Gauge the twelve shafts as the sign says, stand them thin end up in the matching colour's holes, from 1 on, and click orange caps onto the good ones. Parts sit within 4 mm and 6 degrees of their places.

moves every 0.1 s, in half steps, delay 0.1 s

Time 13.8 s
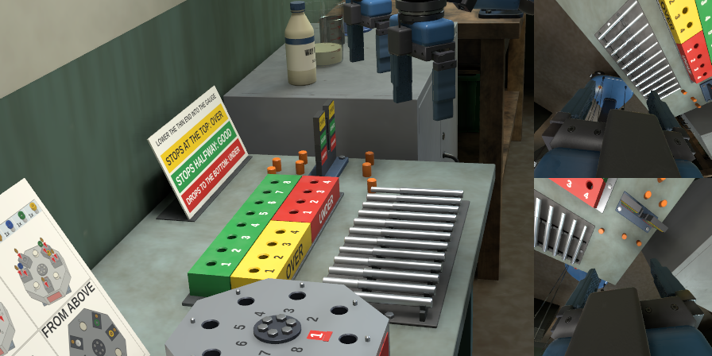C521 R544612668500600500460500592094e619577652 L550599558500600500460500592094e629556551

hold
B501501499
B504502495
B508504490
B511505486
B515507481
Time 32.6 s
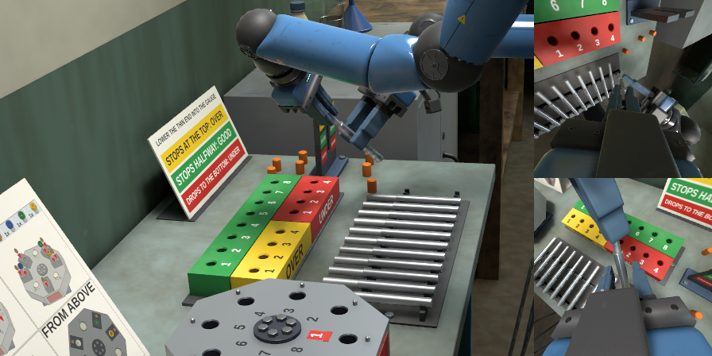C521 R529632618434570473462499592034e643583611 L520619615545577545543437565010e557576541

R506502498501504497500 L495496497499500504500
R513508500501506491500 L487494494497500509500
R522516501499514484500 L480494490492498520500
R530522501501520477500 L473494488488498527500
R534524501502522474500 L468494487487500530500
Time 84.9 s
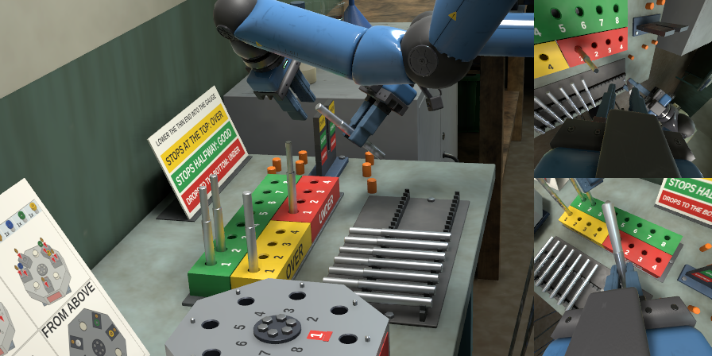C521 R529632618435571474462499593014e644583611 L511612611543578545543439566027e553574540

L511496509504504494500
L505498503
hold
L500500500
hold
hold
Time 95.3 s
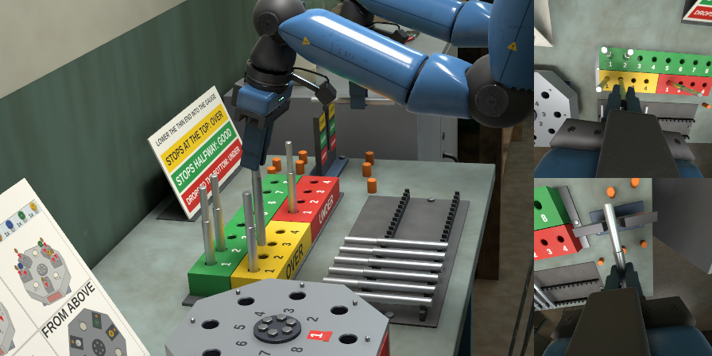C521 R539633670500600500531500595014e605587627 L487619566476596511542500591013e570584525

R502498499
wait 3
R500504500 L502502499
R500512500 L500508500
R502524499 L500516500
R502534499 L499522498
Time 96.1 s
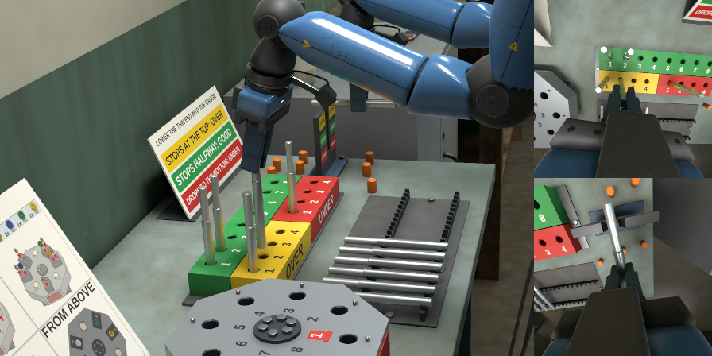C521 R539636670500600500531500595014e605587626 L487621566476596511542500591013e570584525

R502534499 L501524497
R502532499 L502524499
R502532499 L500528500
R500534500 L502534499
R500534500 L502532499
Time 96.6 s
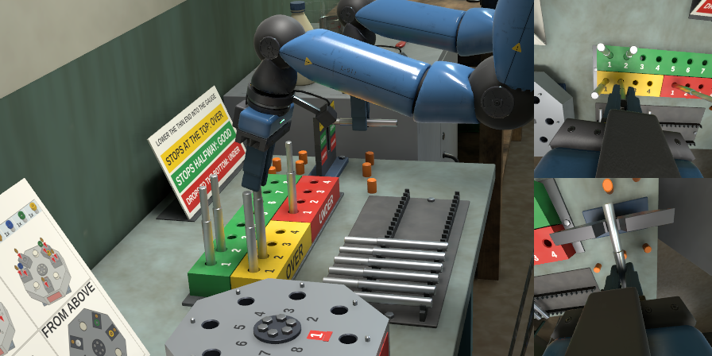C521 R539646670500600500531500595014e606587626 L487629566476596511542500591013e572585524

R500528500 L500528500
R502518499 L500518500
R502508499 L502508499
R502504499
R502502499
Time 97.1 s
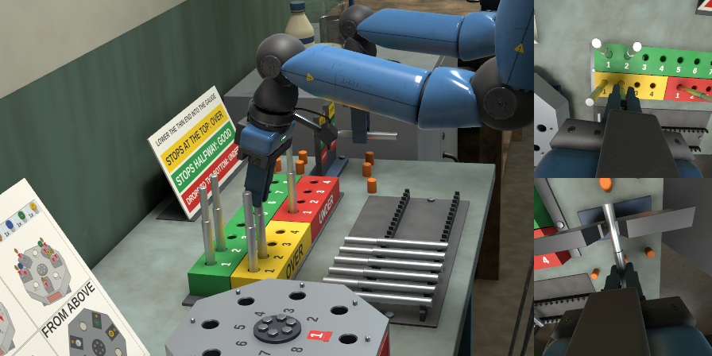C521 R539650670499600500531500595014e606587626 L487634566475596512542500591013e572585524

L500500500499500498500
hold
R502500499 L500502500499498498515
R502490499
R502474499
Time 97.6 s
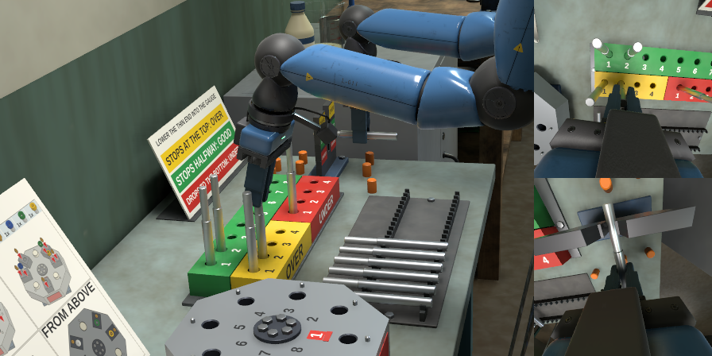C521 R539650670500600500531500595014e606587626 L487634566476597511541500591023e572585524

R500448500
R499432498 L502496499
R502434487501498502500 L502486499
R502446474500494506500 L502474499
R502464457499488515500 L503454503501502497500
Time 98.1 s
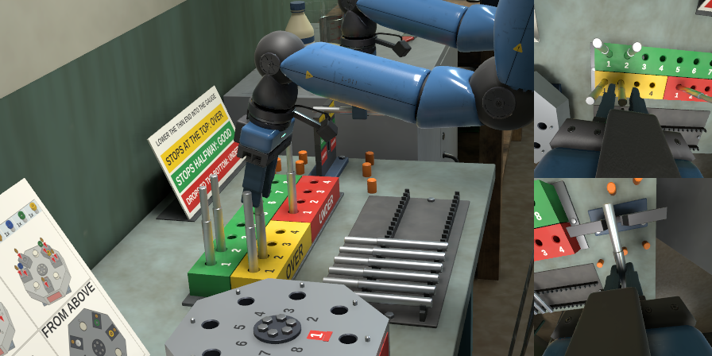C521 R539635667498600500529501596014e608587624 L487632566477597511541500591028e572585524

R502478444499482523500 L506440513503504495500
R504486437499478528500 L517448532508506487500
R504488437499476528500 L530464553514508478500
R501490439499476528500 L537478566516510473500
R496494438499476528500 L538484569518512473500
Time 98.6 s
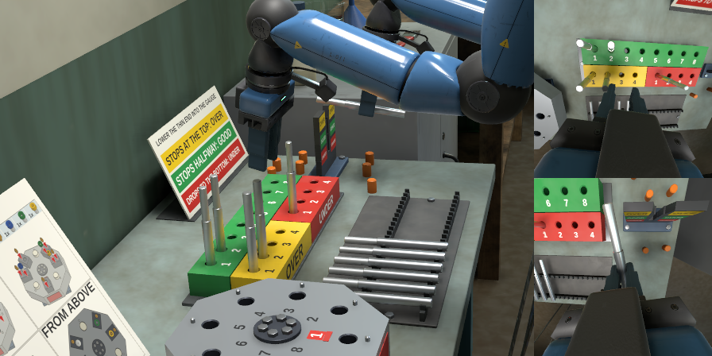C521 R540631651474596497509506599014e624587615 L493620576492597521546485588028e566582528

R488498439499476528500 L539484571518514471500
R484498440499476528500 L541482573520514470500
R480500439499476530500 L541480573520512470500
R477502438499476530500 L541482571520512470500
R477502438499476528500 L541480571520514470500
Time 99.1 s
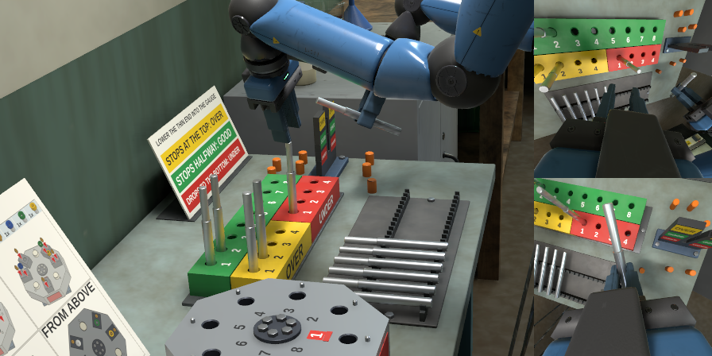C521 R534631632449585486482505598014e637585610 L505615598525589538548455575028e558578534

R478502440499476528500 L540480569518512471500
R478502442499476528500 L536482562516510473500
R480502446498478526500 L530484551516510478500
R487502460498484520500 L517488532510506486500
R492500475500490513500 L510494516504502492500
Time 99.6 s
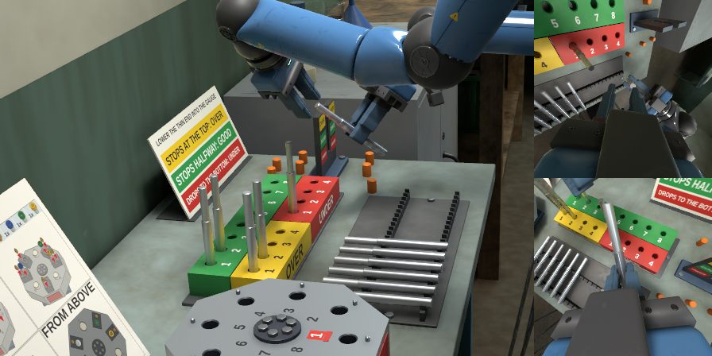C521 R530632619436573475464500593014e644583610 L512611611544578545543438565028e553574541

R496500489
hold
R499498498
R499498498498498501500 L500500500
hold
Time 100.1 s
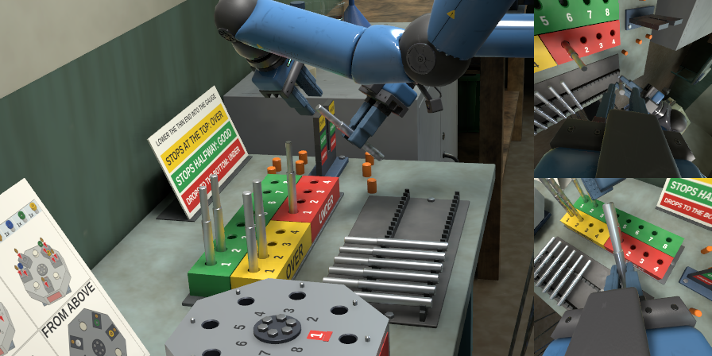C521 R529632618435571474462499592014e644583611 L513611612545577545542437565028e552573541

hold
hold
L504504501
L509508503
L517516507502500499500
L522522509
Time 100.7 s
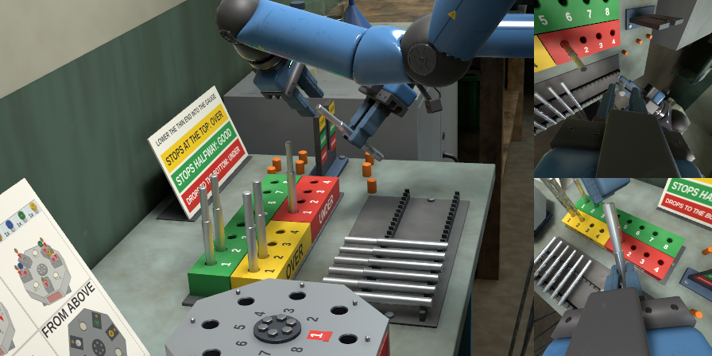C521 R529632618435571473462499592014e644583611 L514612613545577546542437565028e554574541

L524528509
L524526509
L520518508500502500500
L512510504
hold
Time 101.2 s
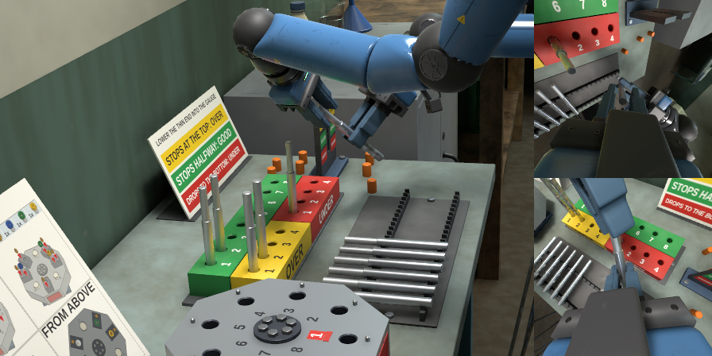C521 R529632618435571473462499592014e644583611 L520619615546576546543436564028e557576540

hold
L500500500500500500481
hold
hold
hold
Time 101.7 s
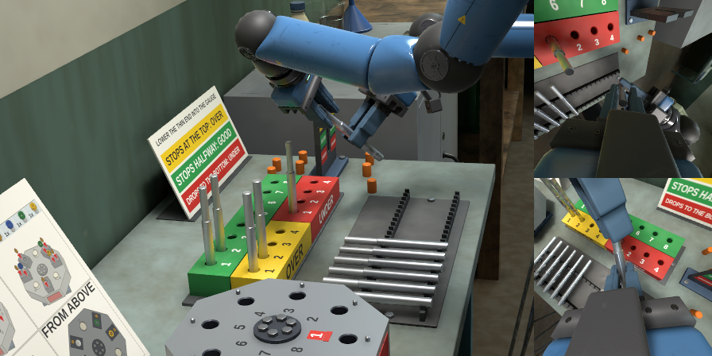C521 R529632618435571473462499592014e644583611 L520619615546576546543436564011e557576540

L500498500500500500496
hold
R500500500500500500520
hold
hold
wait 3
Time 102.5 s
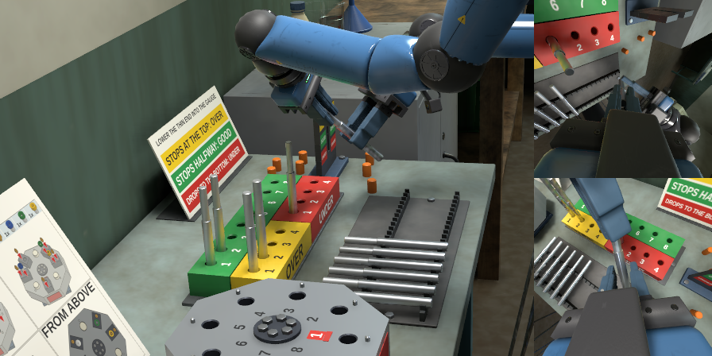C521 R529632618434571473462499592034e644583611 L520619615546576545543436564011e557576541

L499498498
L492500494499498503500
L480502490497498505500
R504502494499504498500 L463502479493496511500
R506508487499506492500 L447504469491494518500
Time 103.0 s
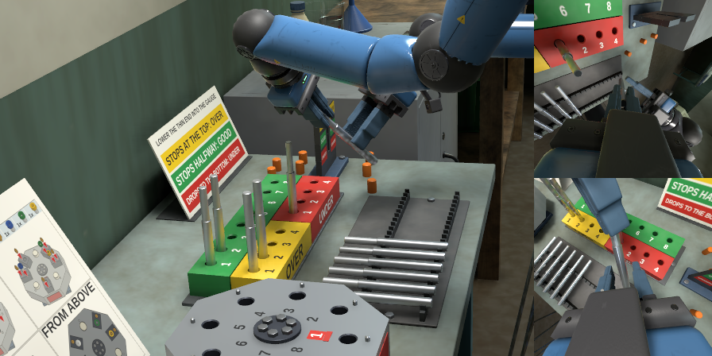C521 R529632617435571474463499593034e644583611 L515620613541580544545440567011e556576540

R512514473497510484500 L444502458490494520500
R514520461492516477500 L449502448489494523500
R519526456491520473500 L454500439487494523500
R520528453491520473500 L458500438486494522500
R521528451490520472500 L454496450487494523500
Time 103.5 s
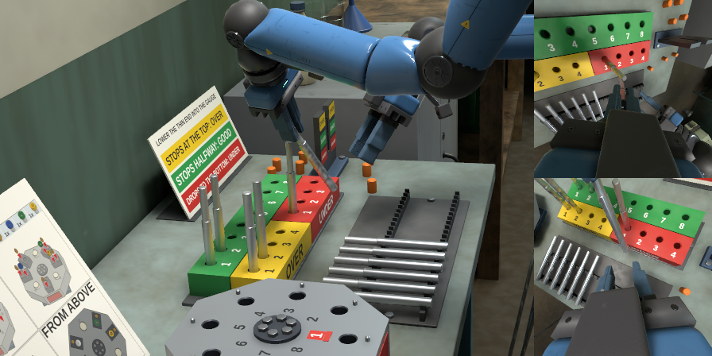C521 R533638607447582478478511597034e644583618 L501620598520591536552459575011e557577536

R521526451492520471500 L451496468489494523500
R522526453492520471500 L443494494489494523500
R522528453490520472500 L437492513487494523500
R520528451490520472500 L439492512487494523500
R520526451490520472500 L443490500489494523500
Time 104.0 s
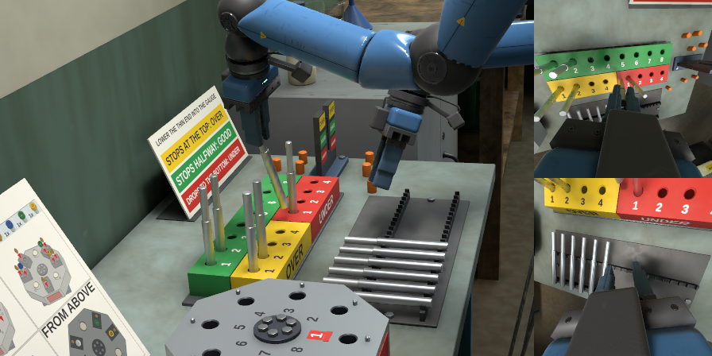C521 R539646594467592480501522598034e636585623 L486619596497597525554481582011e554575539

R521526451490520472500 L450492477489494523500
R523526450490520472500 L456496458488494521500
R521524451490520472500 L466500455489494518500
R519522456492518475500 L477500461492496515500
R515516470494512481500 L489498479
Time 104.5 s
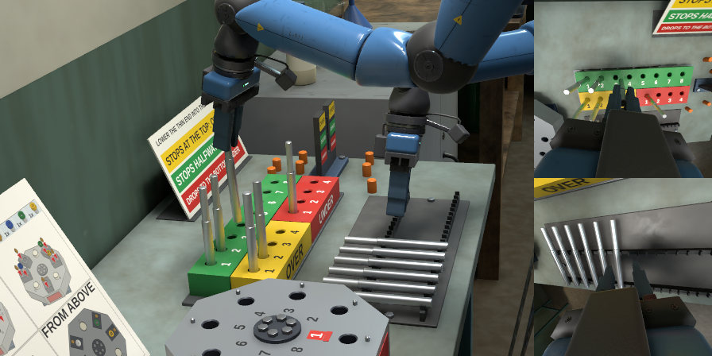C521 R544653581487596477526526593034e626587622 L475619587478597514552499586011e555576537

R509508482496508489500 L496498493499498503500
R504504492498504494500
R501500497
hold
hold
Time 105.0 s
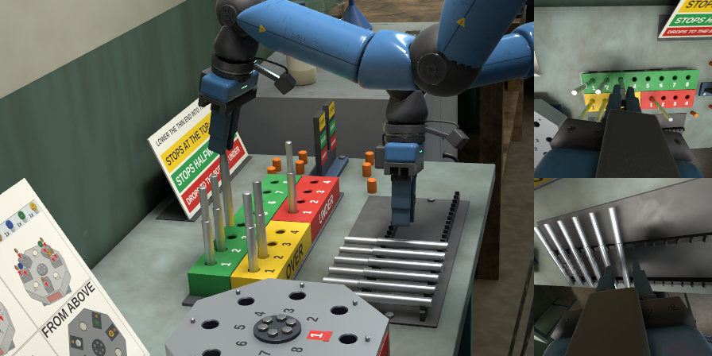C521 R546654578492597475531526592034e624587622 L474619586477596514551500586011e555576537

hold
hold
L500498500
R501500502
hold
hold
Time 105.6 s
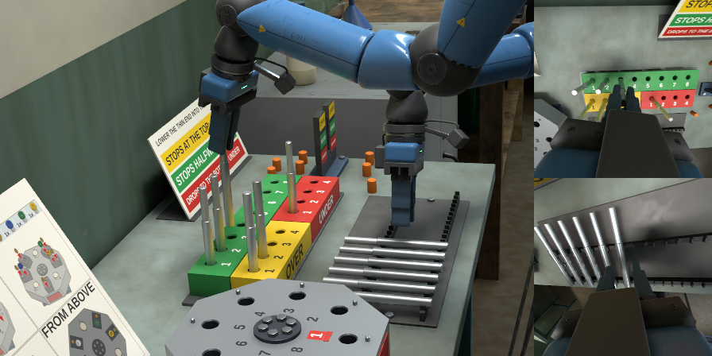C521 R546654579492597475531526592034e624587622 L474619586477596514551500586011e555576537

hold
R499506498500500500491
R499512496
R500522494
R499532492
R497536491
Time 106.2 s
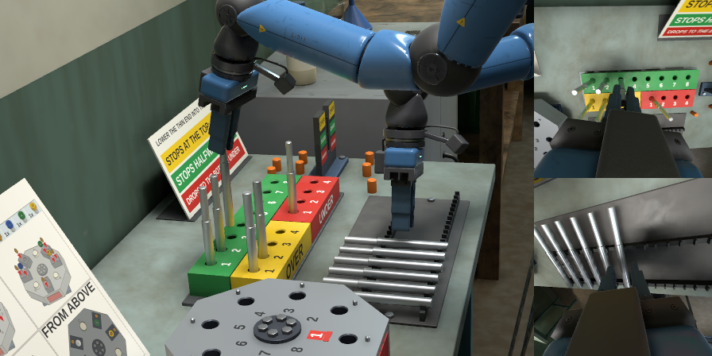C521 R545658578492597476531526592025e623587621 L474619586477596514551500586011e555576537

R497534491
R500526494
R501514496
R499506498
hold
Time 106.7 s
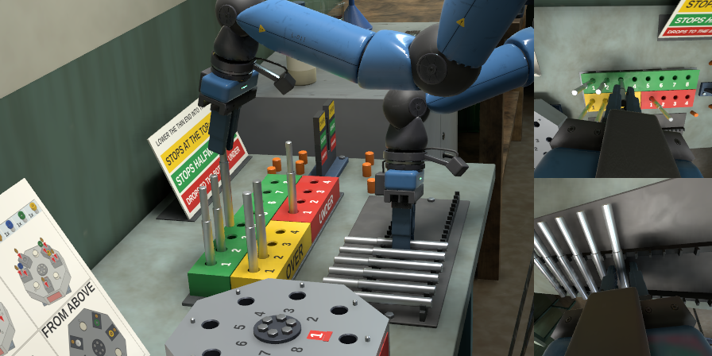C521 R545665576492597475531526592025e621588620 L474619586477596514551500586011e555576537

hold
R502498499500500500475
hold
hold
hold
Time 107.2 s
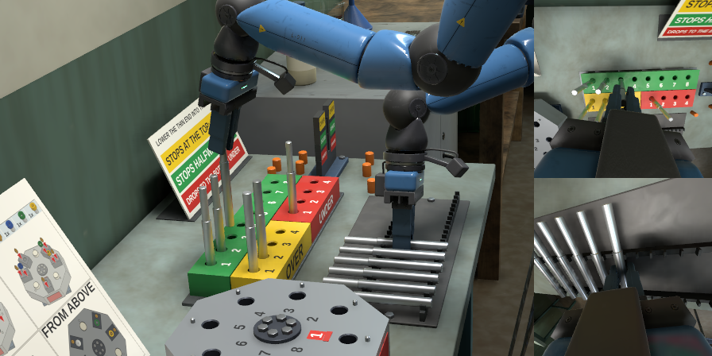C521 R545665576492597475531526592014e621588621 L474619586477596514551500586011e555576537

R501498502
R501490502
R501478504
R502464518
R502454537502500499500
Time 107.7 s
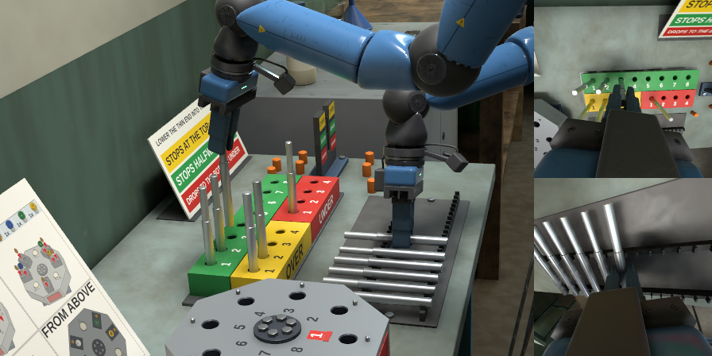C521 R545661577492597475531526592014e622587621 L474619586477596514551500586011e555576537

R500454563504500499500
R501458584508500497500
R503462596509500497500
R500464601509500497500
R501466603508500497500
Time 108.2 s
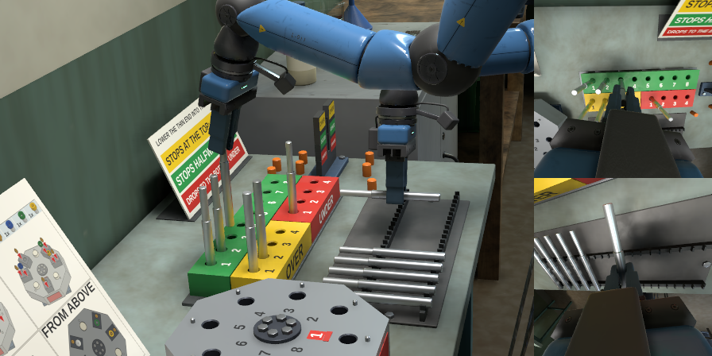C521 R545650600494598481531520593014e628587620 L474619586477596514551500586011e555576537

R503464602508500497500
R502464601510500499500
R500464601510500499500
R501464603509500497500
R501464603509500497500
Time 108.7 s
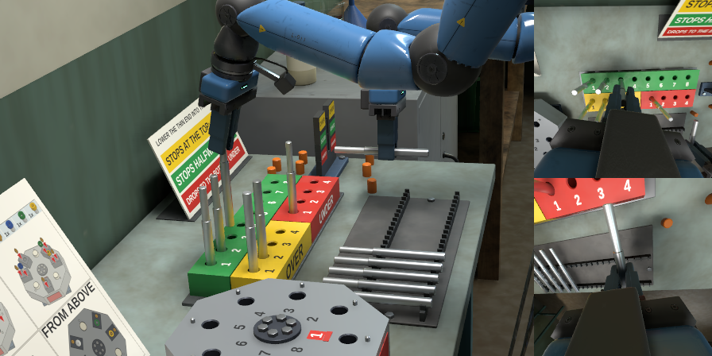C521 R546640628496599488532513594014e626587617 L474619586477596514551500586011e555576537

R501464603509500497500
R501466603509500497500
R495470603509500497500
R487476599509500497500
R477486594509500497500
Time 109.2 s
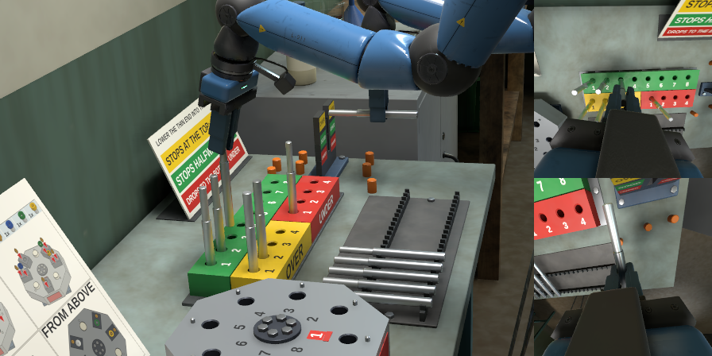C521 R545632655499600495532505595014e615588620 L474619586477596514551500586011e555576537

R468496587508500497500
R471500565506500498500
R479500539
R491500516504500501500
R497498505503500501500
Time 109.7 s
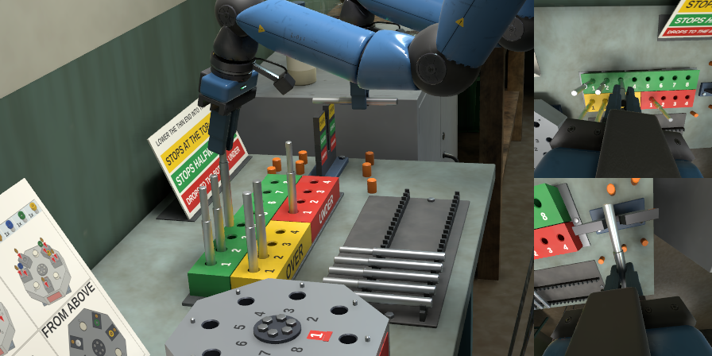C521 R539633670501600500532500595014e605586627 L474619586477596513551500586011e555576537

hold
hold
hold
hold
R500506500 L502502499
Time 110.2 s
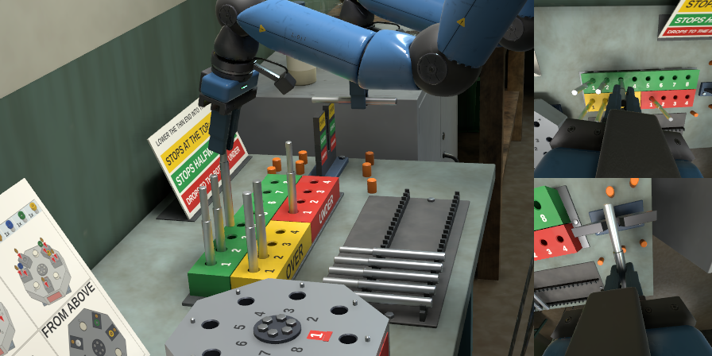C521 R539633670500600500532500595014e605586627 L474619586477596514551500586011e555576537

R500512500 L501508497
R501524497 L503516497
R501532497 L503522497
R502534499 L502524499
R500532500 L500524500500502500500
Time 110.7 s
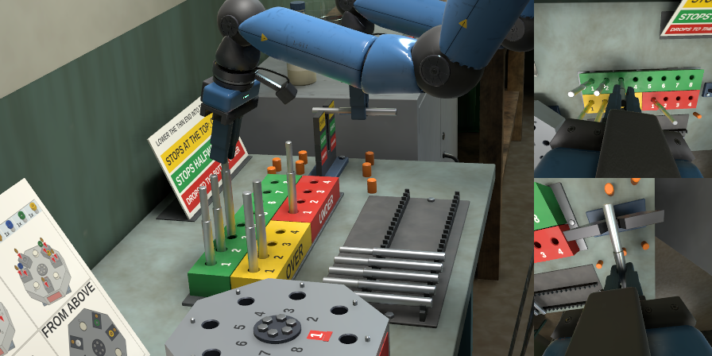C521 R539640670500600500532500595014e605587626 L474624586477596514551500586011e556576536

R500534500 L500528500
R500534500 L502532499
R500532500 L502532499
R500526500 L502528499
R502518499 L502516499
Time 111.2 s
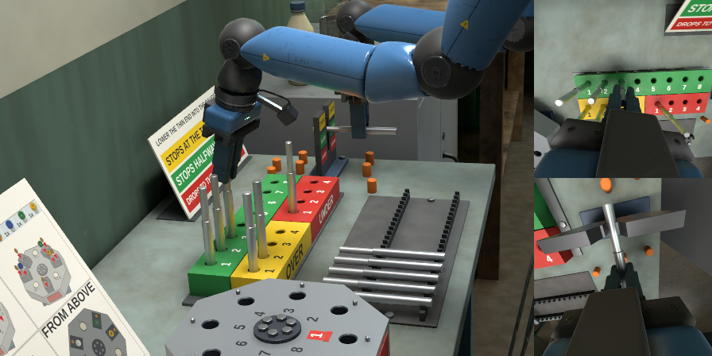C521 R538649670500600500532500595014e605587626 L474633586477596514552500586011e556577536

R502508499 L502506499
R502502499
hold
hold
R502490499 L500500500500500500516
R502474499
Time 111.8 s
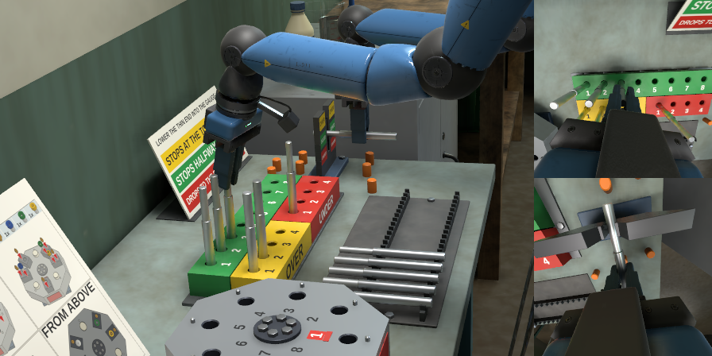C521 R539650670500600500532500595014e606587626 L474634586477596514552500586011e556577536

R500448500
R499432496500498500500 L500498500
R500434487499496504500 L501488497
R502446474499494509500 L502474499
R504464456501488515500 L505454503501500497500
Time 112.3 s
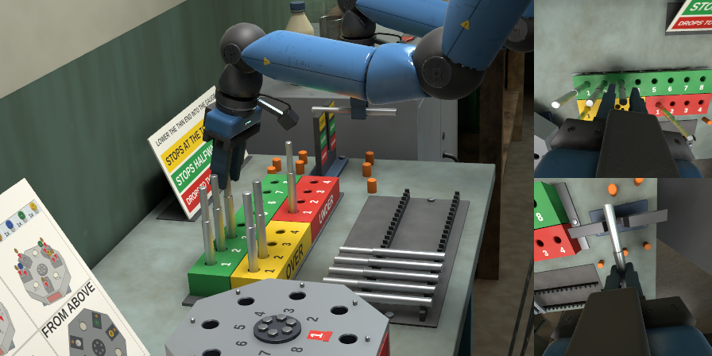C521 R539635667497600500529501596014e607587625 L474631586477596514552500586027e556577536

R504480444501480521500 L513440506502502493500
R505486439498476526500 L529448518508504485500
R504488437499476528500 L544464530511506477500
R501490439499478530500 L555478538516506472500
R496494438499478530500 L561482543517508469500
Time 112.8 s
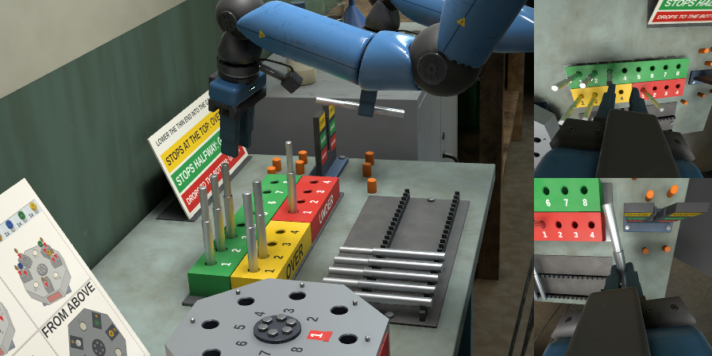C521 R539631651474596497508506600014e624587615 L483620592493597523554484583027e554576537

R490496438499476528500 L563484542517508469500
R483498438499476528500 L563482542517508469500
R480500439499476530500 L561482543519510468500
R480502439499476530500 L560482541518510466500
R478504440499476528500 L562482540518508466500
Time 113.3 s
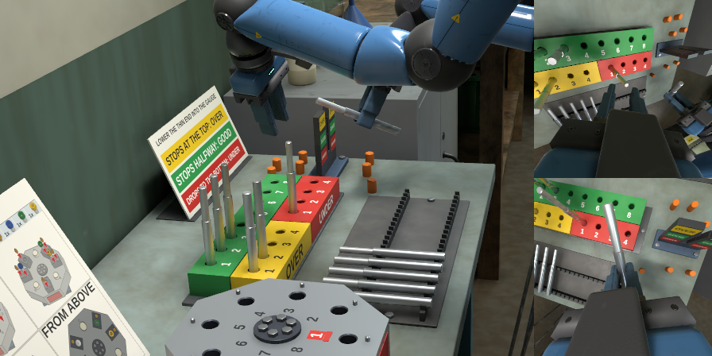C521 R535631634450586488484505599014e638585610 L500615604524589537551455573027e553574539

R478504440499476528500 L560480539517508469500
R478502442499476528500 L551482533514508474500
R480502446498478526500 L541484526512506479500
R485502461498484520500 L524492515506502487500
R492500475499490511500 L511496507503500495500
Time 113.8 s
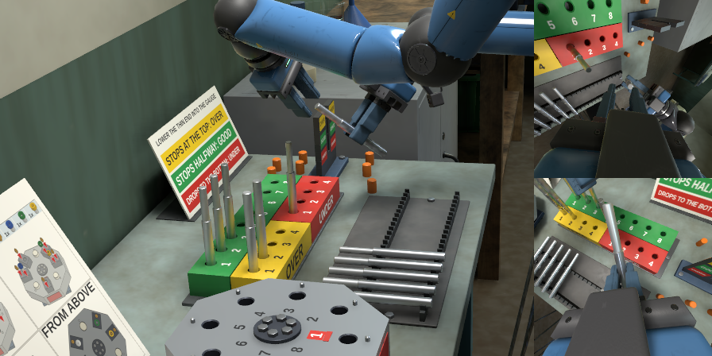C521 R529632620435572476464499593014e644583610 L512611612545577545543437565027e552573541

R496500489499496504500
R499498496
hold
R500498500501498502500
hold
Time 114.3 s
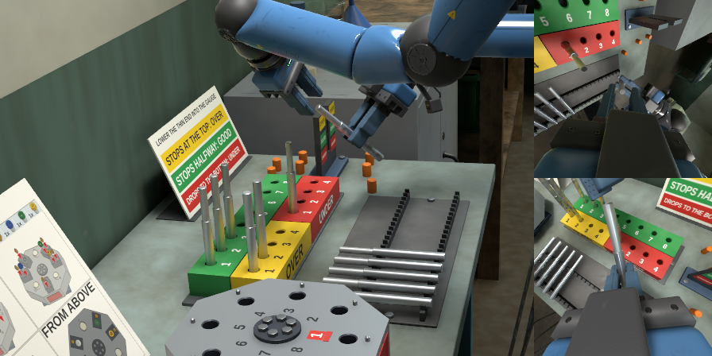C521 R529632618434571474462499592014e644583611 L513611612545577546543436564027e552573541

R500500500500500500500
hold
R502498499
L500500500
L504504501
L509508503
L515516508
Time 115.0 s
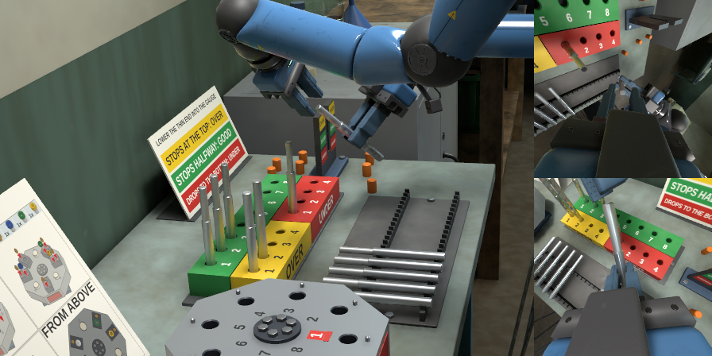C521 R529632618434571474462499592014e644583611 L514612612545577546543436564027e553574541

L522524509502500499500
L527528510
L525526511
L518518509
L512510504
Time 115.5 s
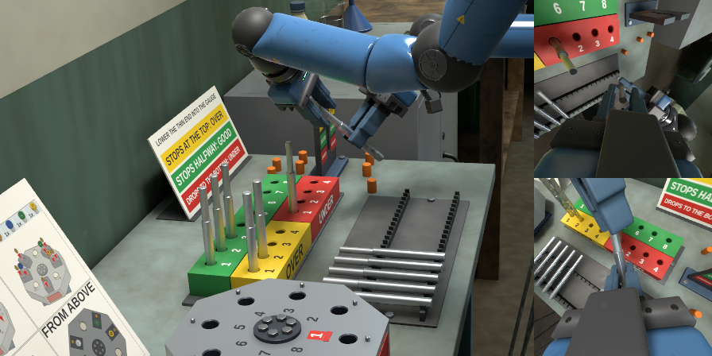C521 R529632618434571474462499592014e644583611 L520619615545576546543436564027e557576540

L505504503
hold
hold
L499500498500502500481
hold
hold
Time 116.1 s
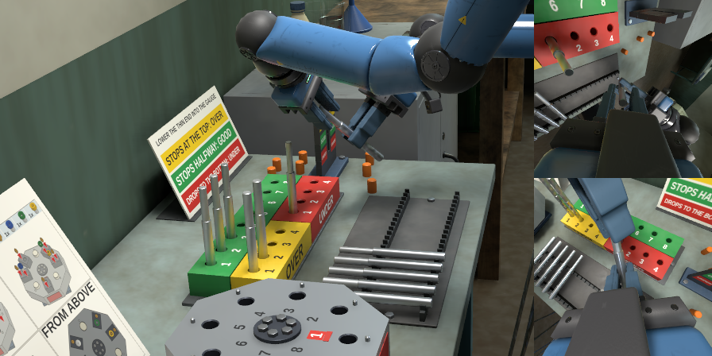C521 R529632618434571474462499592014e644583611 L520619615546576546543436563027e557576540

hold
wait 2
R500498500500500500520
L502500499500500500496
hold
hold
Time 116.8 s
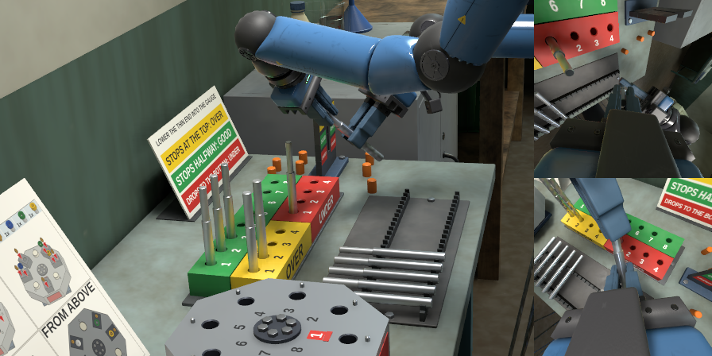C521 R529632618434571474462499592014e644583611 L520619615546576546543436563011e557576540

hold
hold
L498496501
L491498497499498503500
R501502497 L480500490496498508500
